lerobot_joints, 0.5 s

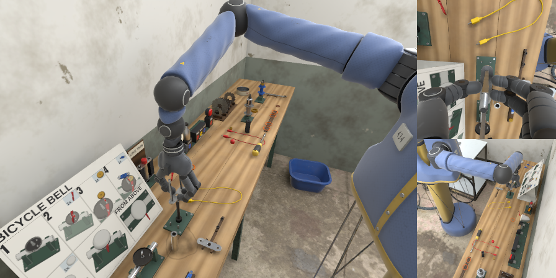R joints 103 29 -113 110 -70 6 4, 700 -94 137, -2 1 -100, -97 25 2, 15, tips 0 -20 159, 15 18 160, -15 18 160. Torso joints 781. Base. Camera 509 473 736, 13 -83 -54, -99 -17 2
{"j1.pos": 103.2, "j2.pos": 28.8, "j3.pos": -113.4, "j4.pos": 109.9, "j5.pos": -70.1, "j6.pos": 6.1, "j7.pos": 4.1, "grip.pos": 10, "thumb_x.pos": 0.0, "thumb_y.pos": -19.9, "thumb_z.pos": 159.0, "index_x.pos": 15.2, "index_y.pos": 17.8, "index_z.pos": 160.2, "middle_x.pos": -15.2, "middle_y.pos": 17.8, "middle_z.pos": 160.1, "t1.pos": 781.1, "forward.pos": 0.0, "left.pos": 0.0, "turn_left.pos": 0.0}

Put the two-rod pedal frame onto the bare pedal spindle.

{"j1.pos": 102.6, "j2.pos": 28.8, "j3.pos": -113.6, "j4.pos": 109.9, "j5.pos": -69.8, "j6.pos": 5.3, "j7.pos": 4.0, "grip.pos": 0, "thumb_x.pos": 0.0, "thumb_y.pos": -6.0, "thumb_z.pos": 150.1, "index_x.pos": 15.2, "index_y.pos": 7.7, "index_z.pos": 155.2, "middle_x.pos": -15.2, "middle_y.pos": 7.7, "middle_z.pos": 155.1, "t1.pos": 781.2, "forward.pos": 0.0, "left.pos": 0.0, "turn_left.pos": 0.0}
